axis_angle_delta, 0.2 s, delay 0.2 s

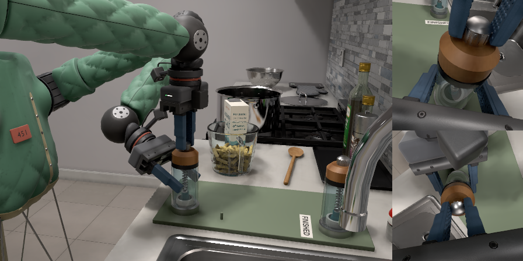R 664 -238 1075, -1 0 -100, 37 93 0, 21. L 666 -239 988, 81 -35 -47, -40 -92 0, 57. Camera 804 -964 1311, -15 95 -28, 99 16 1

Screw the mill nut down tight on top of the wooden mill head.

right position: 0.0 0.0 -0.1; rotation: -0.01 0.00 -1.00 50.7; gripper: 1.1
left position: 0.0 0.0 -0.2; gripper: 4.7
